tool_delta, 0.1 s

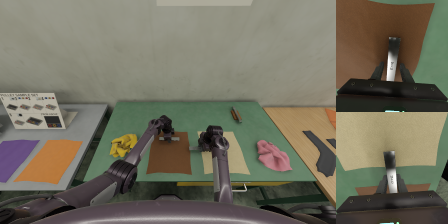R 217 725 311, -14 99 -1, 1 0 -100, 25. L 11 756 400, 15 99 0, 2 0 100, 45. Base. Head 0 49. Camera 1653, 0 75 66, 100 0 0

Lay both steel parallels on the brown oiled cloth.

R496502501500500500493 L501500490 B500500500 E499499
